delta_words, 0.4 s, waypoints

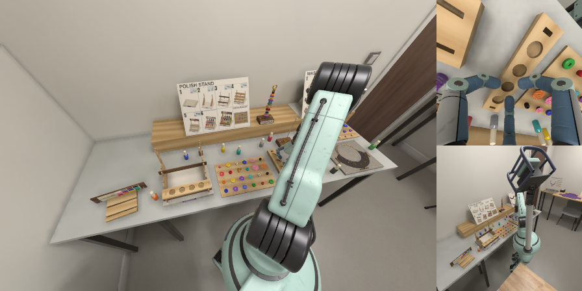R 384 701 494, -12 99 -2, -97 -12 -23, 32, tips 0 -24 133, 21 12 133, -21 12 132. Base. Head -43 49. Camera 1557, 0 75 66, 100 0 0

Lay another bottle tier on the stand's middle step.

R down 39 away 2 cw 1t500499500i500500500m499500501 B500500500 E501500
